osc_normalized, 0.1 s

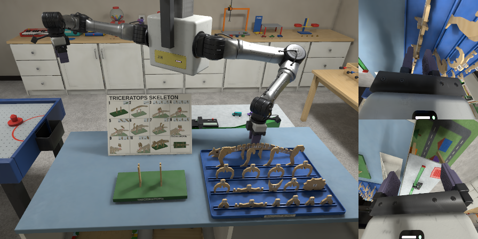R 463 -388 420, 0 0 -100, -40 -91 0, 94. L 151 535 116, 0 0 -100, 80 60 0, 24. Base. Camera 1126 765 813, -70 -47 -53, -56 83 0

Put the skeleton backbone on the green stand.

[0.000, 0.000, 0.000, 0.000, 0.000, 0.000, -1.00, 0.000, 0.006, -0.051, 0.000, 0.000, 0.000, 0.50, 0.000, 0.000, 0.000]
